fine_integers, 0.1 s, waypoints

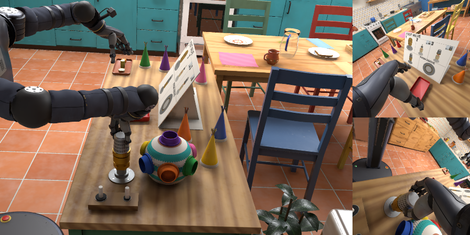R 533 -46 951, 0 0 -100, -70 72 0, 46, tips 15 16 125, 21 77 126, 4 77 126, -12 78 122, -28 80 110. L 459 311 1100, 34 -14 -93, -38 -93 0, 96, tips 15 12 123, 21 -106 124, 4 -106 125, -13 -107 122, -28 -104 102. Base. Camera 742 -1024 1615, -3 87 -50, 99 8 7
53289,-4625,95148,11836,-29087,27,4586,1537,1627,12459,2102,7723,12552,406,7702,12594,-1240,7752,12188,-2754,8025,10950,45949,31069,109976,29638,-5845,5565,9600,1504,1198,12309,2109,-10567,12423,399,-10620,12530,-1253,-10690,12154,-2814,-10438,10222,0,0,0

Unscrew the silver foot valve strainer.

53271,-4545,95079,12285,-28897,35,2943,1531,1900,12454,2054,7441,12545,406,7392,12585,-1241,7509,12182,-2707,7853,10949,45953,31085,109909,29566,-5949,5606,9600,1501,1195,12310,2111,-10563,12425,399,-10616,12531,-1257,-10692,12153,-2816,-10435,10223,18,1,0
